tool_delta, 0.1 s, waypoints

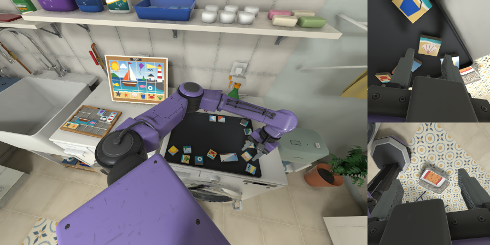R 519 145 -373, 0 100 0, 64 0 -77, 94. L 307 559 252, -18 98 -11, 55 0 -84, 48. Base. Head 50 52. Camera 609, 0 79 61, 100 0 0

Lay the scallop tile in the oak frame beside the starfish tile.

R500500500 L503500512500500499500 B500500501 E499500
